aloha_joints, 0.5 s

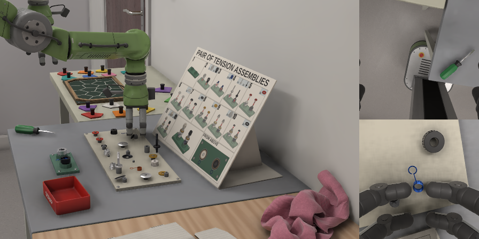R joints -19 37 11 35 149 100 90, 603 -22 11, 0 0 -100, 21 98 0, 13, tips 18 -15 131, 18 15 131, -18 14 131, -18 -14 131. L joints 0 -55 94 76 112 158 -147, 369 198 201, 0 0 -100, 20 -98 0, 126, tips 18 74 147, 18 -74 147, -18 -74 147, -18 74 147. Torso joints 789. Base. Camera 261 -1535 587, 28 90 -32, 96 -29 2
[0.000, -0.955, 1.649, 1.334, 1.947, 2.750, -2.560, 1.00, 0.018, 0.074, 0.147, 0.018, -0.074, 0.147, -0.018, -0.074, 0.147, -0.018, 0.074, 0.147, -0.325, 0.645, 0.196, 0.614, 2.603, 1.747, 1.574, 0.11, 0.018, -0.015, 0.131, 0.018, 0.015, 0.131, -0.018, 0.014, 0.131, -0.018, -0.014, 0.131, 0.789, 0.000, 0.000, 0.000]

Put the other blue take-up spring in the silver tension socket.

[0.000, -0.955, 1.649, 1.333, 1.947, 2.750, -2.560, 1.00, 0.018, 0.074, 0.147, 0.018, -0.074, 0.147, -0.018, -0.074, 0.147, -0.018, 0.074, 0.147, -0.325, 0.645, 0.195, 0.614, 2.604, 1.745, 1.575, 0.01, 0.018, -0.009, 0.131, 0.018, 0.009, 0.131, -0.018, 0.009, 0.131, -0.018, -0.009, 0.131, 0.789, 0.000, 0.000, 0.000]
